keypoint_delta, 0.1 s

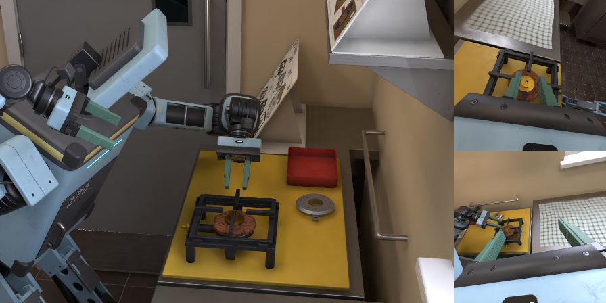R -229 617 1282, 87 49 3, 4 -2 -100, 110. L 30 885 1537, -9 62 -78, -99 -1 10, 34. Base. Camera 1057, 0 46 89, 100 -1 0

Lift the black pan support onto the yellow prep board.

R500500500500500500500500500 L499521487 B500500500
